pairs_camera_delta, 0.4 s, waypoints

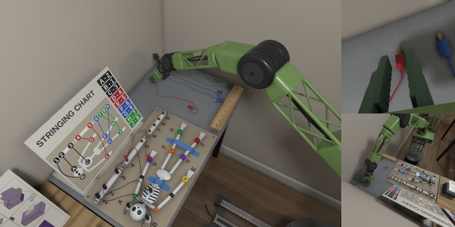R -102 -197 1342, -49 19 85, 59 -64 49, 21. Base. Camera 979, 0 -60 -80

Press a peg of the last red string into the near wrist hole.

position x=-1 y=+17 z=+20 rotation rx=-0.9 ry=+4.0 rz=+2.8 | base forward=+0 left=+0 turn_left=+0.0
